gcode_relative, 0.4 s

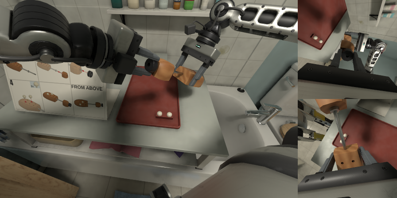R 390 -311 161, -7 50 -86, 99 15 1, 73. L 367 -160 260, 14 -85 -51, -1 -52 86, 34. Base. Head -26 46. Camera 113 -35 427, 62 -30 -72, -43 -90 0

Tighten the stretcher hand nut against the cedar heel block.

T1 G91 G1 X0.0 Y0.0 Z0.0 A0.0 B0.0 C0.0 S63.4
T2 G91 G1 X0.3 Y0.0 Z0.0 A17.9 B-36.9 C-32.4 S30.2
